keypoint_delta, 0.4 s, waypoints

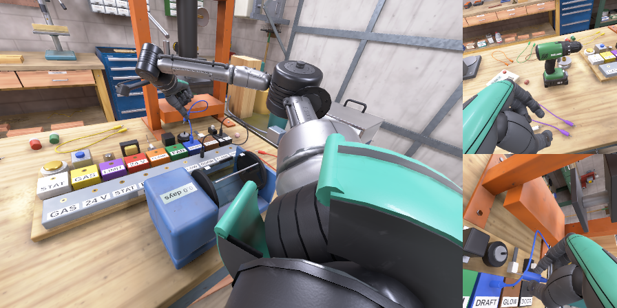R -128 261 597, 47 87 14, -24 -3 97, 2, tips 17 34 124, 16 58 125, 7 45 63, -10 43 56, -22 42 51. L -465 135 -179, 34 88 33, 70 -1 -71, 11, tips 15 -29 124, 15 -65 125, 6 -43 74, -10 -40 66, -22 -39 60. Base. Head -62 31. Camera 417, 6 57 82, 99 -11 0

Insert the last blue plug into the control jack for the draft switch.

R620557470569436530569436521t501510497i501490497m500500501r500500500l500500500 L500500500503499497497499504t500501501i500501499m500500500r499500500l500499500 B500500500
